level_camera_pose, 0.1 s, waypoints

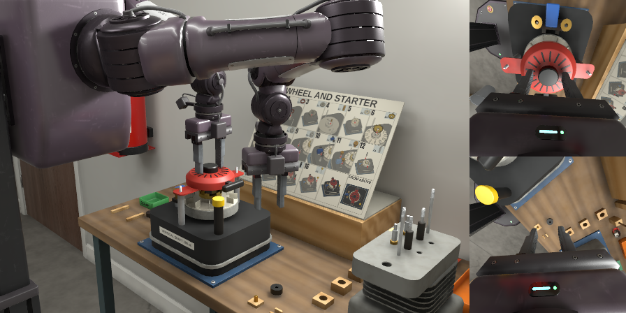R 74 402 943, 0 100 0, 97 0 26, 40. L -61 372 1105, 0 100 0, 70 0 71, 56. Base. Camera 598, 0 30 95, 100 0 0
R518600486500600500597500526040 L485593526500600500570500571056 B500500500

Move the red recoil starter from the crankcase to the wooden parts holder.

R519600486 L485593526500600500570500572030 B500501500
